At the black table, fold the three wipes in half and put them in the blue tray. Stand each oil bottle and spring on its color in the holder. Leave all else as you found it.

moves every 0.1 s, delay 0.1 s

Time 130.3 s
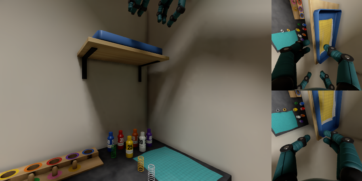C501 R528435360471578556463437569036t500473645i512526646m488526647e583440286 L497435343471578556463437568038t500528645i512473647m488473647e455417274 E500500

R509512496495499496500 L508512494495499496500
R509514496495500496500 L509514494494499496500
R509517496494500495500 L509517494494500495500
R509519497493500494500 L509519494494500494500
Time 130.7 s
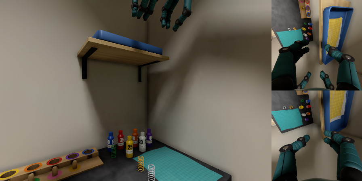C501 R532441358476583550459445572038t500472645i512527646m488527647e584441286 L501441340475584549459445573041t500530645i512471647m488472647e456419276 E500500

R508521498493499494500 L508520496493499494500
R507523500494499495500 L508523497493499494500
R507526501494499495500 L508526498494499494500
R507528501494499494500 L508529499494499494500
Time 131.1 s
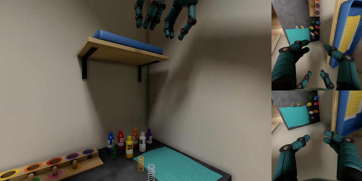C501 R536451357482589541454456577038t500472645i512527646m488527647e584444287 L505451338483590541453456577041t500530645i512471647m488472647e454422279 E500500

R506531501494499494500 L508531499494500494500
R506533502494499495500 L507533499494500494500
R507536502493499494500 L507535500494499494500
R506536502493499494500e501512503 L508536502494499494500
